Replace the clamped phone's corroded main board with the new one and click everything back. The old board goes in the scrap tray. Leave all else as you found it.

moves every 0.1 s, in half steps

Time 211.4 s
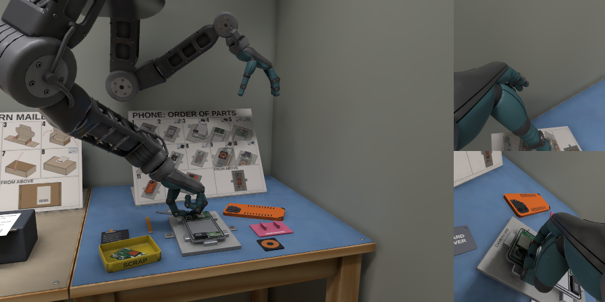C512 R477588460505600502596495529001t518535606i518556608m506545563r490543555e431497374 L524513524499600499404499470096t515512623i521394624m504394625r487393622e421506527

hold
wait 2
R500502500
R501502503
R501504503
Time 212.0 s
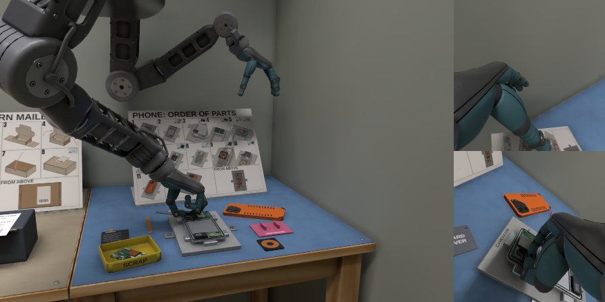C512 R477588461505600502596495529001t518535606i518556608m506545563r490543555e431497374 L524513524499600499404499470096t515512623i521394624m504394625r487393622e421506527

Rt500505497i501495497
Rt500502499i500498499
Rt500499500i500501500
Rt500496501i499503500
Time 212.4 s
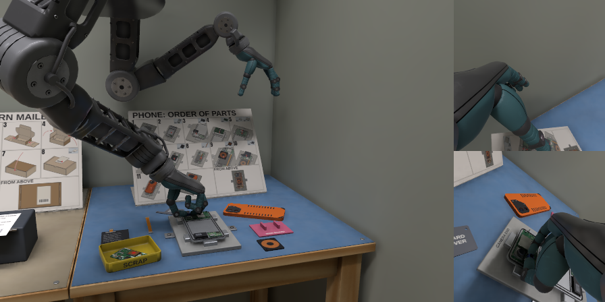C512 R477588461505600502596495529002t517534606i518557608m506545563r490543555e431497374 L524513524499600499404499470096t515512623i521394624m504394625r487393622e421506527

Rt500494501i499505500
Rt500496500
Rt500499499
Ri499502500
Ri500502500
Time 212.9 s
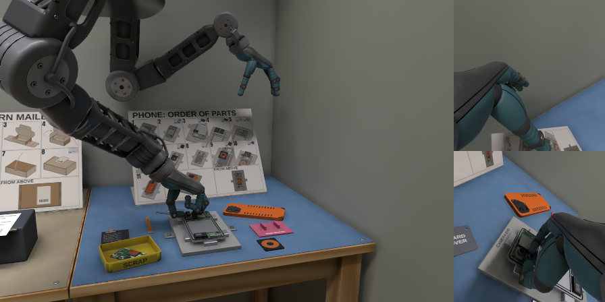C512 R477588461505600502596495529008t517530606i518562608m506545563r490543555e431497374 L523513524499600499404499470096t515512623i521394624m504394625r487393622e421506527

R501496498499500502500e506502495
R501490498498500506500e509504490
R501486498498500508500i500501500m500499503r500499503e512504489
R500488500498498506500m500500506r500497506e509504490
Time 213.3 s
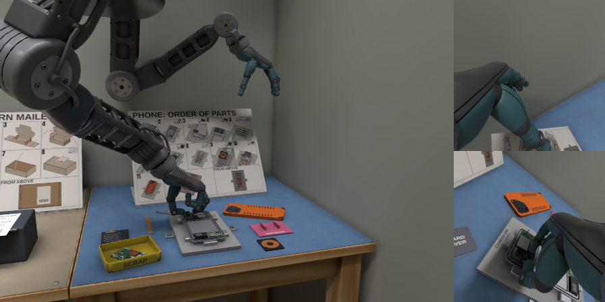C512 R477586460501600501596499529009t517530606i518563608m506544565r490542557e432498373 L524512524499600499404499471096t515512623i521394624m504394625r487393622e421506527

R500492500499498504500t500501501m500500506r500497507e506502494
Rm500500506r500498506e503502499
Rm500499505r500500505
Rt500505500i500495500m500499505
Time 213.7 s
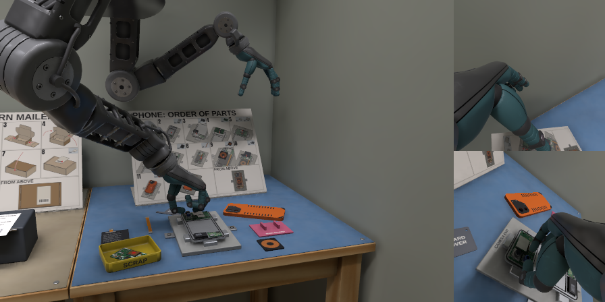C512 R477586460500600500595500530008t517531607i518563608m506544572r490540565e433498372 L523513524499600499404499470096t515512623i521394624m504394625r487393622e421506527

hold
Ri500495500r500500501
Ri500496500
Rt500501500
